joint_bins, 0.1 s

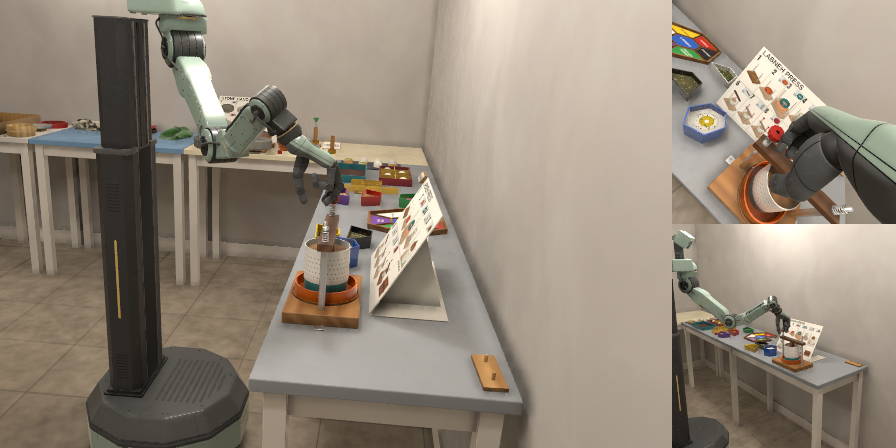R joints 55 47 76 34 -102 -52, 557 -479 256, 0 0 -100, 98 18 0, 36, tips 19 28 149, 30 82 150, 8 84 150, -14 48 80. Torso joints 731. Base. Camera 678 -1938 632, -4 96 -29, 100 6 5

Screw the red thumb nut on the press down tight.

126 123 137 128 125 132 83 128 128 128 128 128 128 128 128 128 128 128 128 128 128 128 128
